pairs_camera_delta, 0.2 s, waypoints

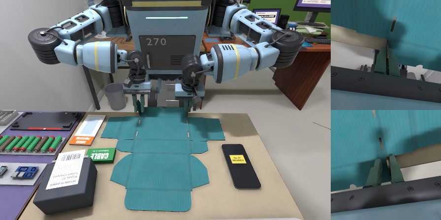R -113 -4 743, 1 93 37, -100 -1 5, 18. L 97 -5 741, 3 68 73, -100 -1 5, 2. Base. Camera 1293, -1 -79 -62

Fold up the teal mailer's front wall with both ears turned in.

R: position x=+0 y=+7 z=-9 grip=-18 | L: position x=-2 y=+3 z=-8 rotation rx=+11.5 ry=+0.1 rz=-0.4 grip=-2 | base forward=+0 left=+0 turn_left=+0.0
